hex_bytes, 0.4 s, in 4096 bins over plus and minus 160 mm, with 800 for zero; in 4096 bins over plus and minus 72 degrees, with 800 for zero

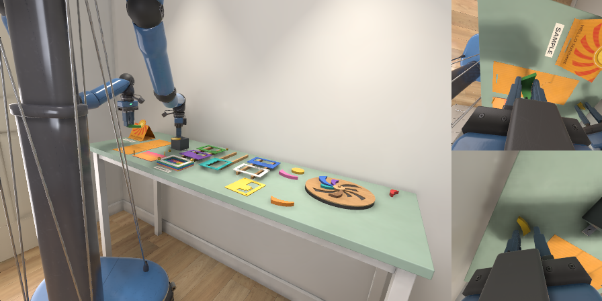R -268 353 1451, 0 100 0, 15 0 -99, 30. L -508 259 1295, 0 100 1, 51 0 86, 23. Base. Camera 379, 2 28 96, 100 -6 0

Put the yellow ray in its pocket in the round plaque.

8007FF85A800800800AE7800800800800800800C8D800800800
